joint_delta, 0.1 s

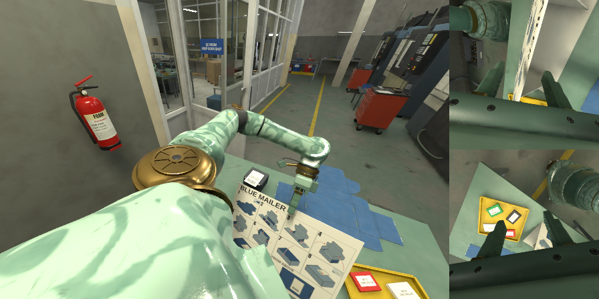R joints 94 42 -87 105 132 -116 12, 434 -190 402, 0 -1 -100, -100 0 0, 60. L joints 84 60 -102 92 145 -100 6, 369 303 272, -39 -31 -87, 68 53 -50, 60. Torso joints 542. Base. Head 72 36. Camera 46 83 746, 25 77 -59, 95 -31 0

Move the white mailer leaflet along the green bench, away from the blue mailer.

L468499502515463542489500 B500500500
